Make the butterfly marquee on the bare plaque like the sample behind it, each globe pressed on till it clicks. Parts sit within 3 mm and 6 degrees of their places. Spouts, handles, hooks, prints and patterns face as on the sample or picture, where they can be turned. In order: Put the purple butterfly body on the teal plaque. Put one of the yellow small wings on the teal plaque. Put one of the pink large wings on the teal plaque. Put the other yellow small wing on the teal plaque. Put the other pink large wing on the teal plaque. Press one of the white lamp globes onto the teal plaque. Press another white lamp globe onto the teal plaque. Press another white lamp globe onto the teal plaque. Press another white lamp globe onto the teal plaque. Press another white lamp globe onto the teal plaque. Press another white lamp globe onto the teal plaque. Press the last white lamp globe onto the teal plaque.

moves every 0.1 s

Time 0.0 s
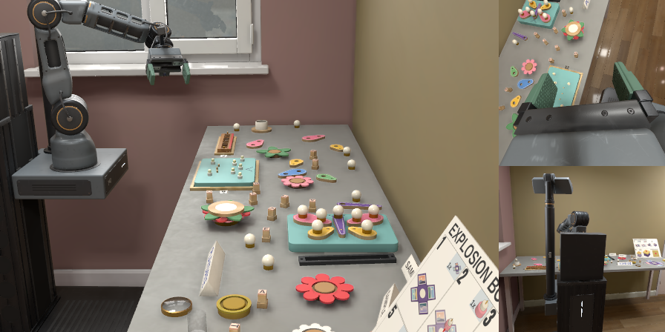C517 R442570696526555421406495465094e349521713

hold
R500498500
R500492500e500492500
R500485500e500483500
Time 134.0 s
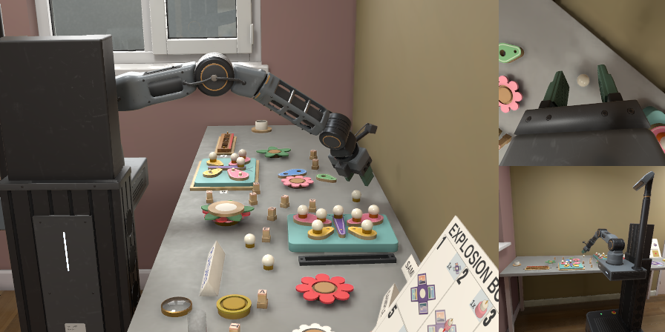C517 R574634649543579544572500430050e478555622

R500513502
R500526504499499500500
R500528504
R500521502
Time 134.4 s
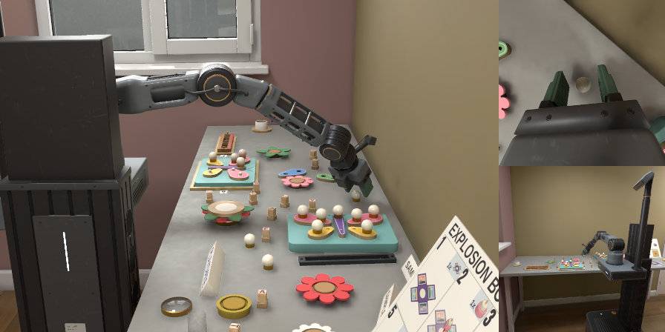C517 R575643650542580543572499431050e479561622

R500511500
hold
R500500500
R500500500500500500466
hold
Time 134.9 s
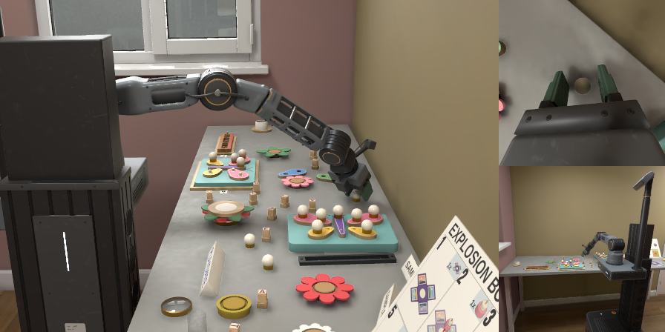C517 R575645650542580543572499431050e479564622

hold
hold
hold
hold
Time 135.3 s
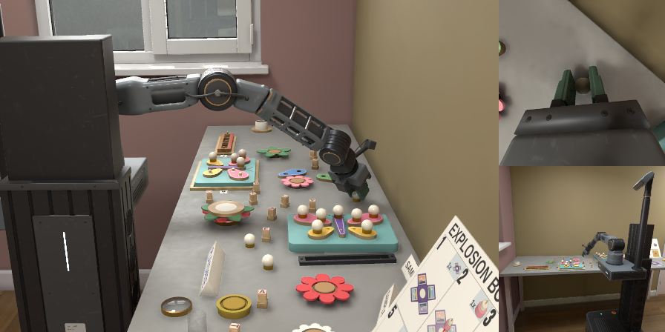C517 R575645650542580543572499431025e479564622

hold
hold
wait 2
R499487500
R498473501
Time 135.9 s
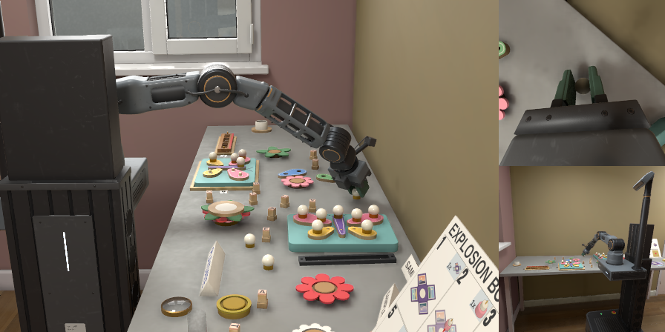C517 R575641650542580543572499431024e479562622

R492461504500499500500
R483457509500498500500
R471464516500496500500
R460477521500495501500
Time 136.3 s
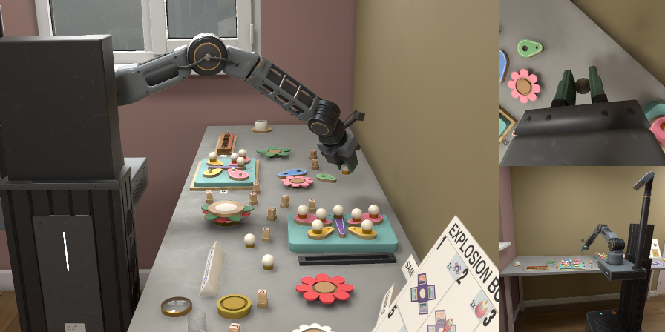C517 R567626654541579545574499433024e474543624

R454490524500494501500
R451497526500493500500
R451501526500493500500
R451502526501493501500
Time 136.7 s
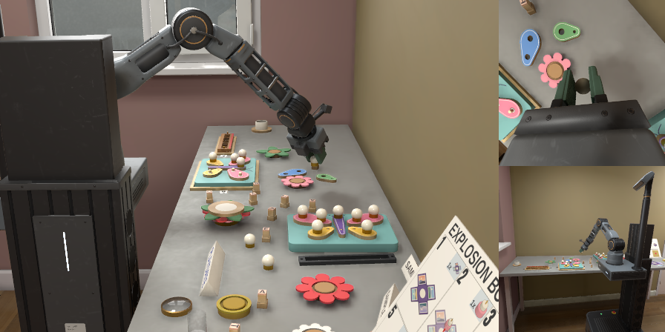C517 R544624667536579549581499441024e465528629

R451502526501493501500
R452501526500492500500
R451501526500492500500
R451502526500493501500
